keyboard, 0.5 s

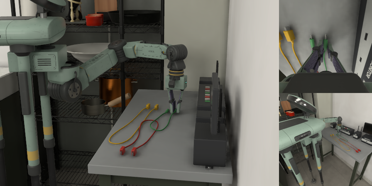R 154 520 1602, 0 100 -1, 94 0 -35, 11. Base. Camera 1426, 0 27 96, 100 1 0

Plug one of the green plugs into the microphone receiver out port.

> a13 r42 s89 e33 x11
